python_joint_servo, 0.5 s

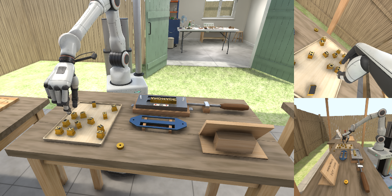R joints 33 2 120 25 27 -51, 562 -244 912, 5 -1 -100, 97 -24 6, 20, tips 21 38 176, 21 96 178, 9 62 105, -14 58 94, -30 56 84. Torso joints 402. Base. Camera 1246 -40 1294, -86 17 -47, 20 98 -1
arm.servo_j([0.576, 0.029, 2.087, 0.439, 0.470, -0.896])
arm.gripper.move(0.020)
arm.move_thumb(0.021, 0.038, 0.176)
arm.move_index(0.021, 0.096, 0.178)
arm.move_middle(0.009, 0.062, 0.105)
arm.move_ring(-0.014, 0.058, 0.094)
arm.move_little(-0.030, 0.056, 0.084)
torso.move(0.402)
base.move(0.000, 0.000, 0.000)

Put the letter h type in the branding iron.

arm.servo_j([0.580, 0.068, 2.119, 0.578, 0.410, -1.024])
arm.gripper.move(0.014)
arm.move_thumb(0.022, 0.042, 0.176)
arm.move_index(0.022, 0.091, 0.177)
arm.move_middle(0.009, 0.062, 0.106)
arm.move_ring(-0.014, 0.057, 0.093)
arm.move_little(-0.030, 0.055, 0.085)
